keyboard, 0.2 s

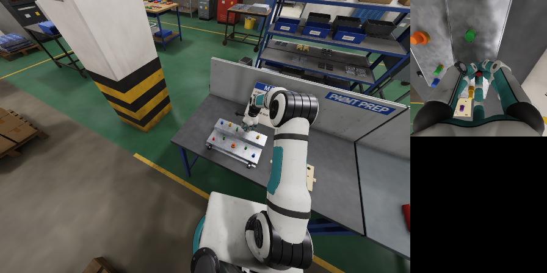R 301 762 620, 1 100 -1, 98 -1 22, 8, tips 0 -11 147, 12 -4 147, 8 10 147, -7 11 146, -11 -3 147. Base. Camera 866, 0 81 59, 100 0 0

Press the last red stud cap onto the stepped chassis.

> f2 x8 thumb 0 1 -1 index -2 1 -1 middle -1 -2 -2 ring 1 -1 -1 little 2 0 -2
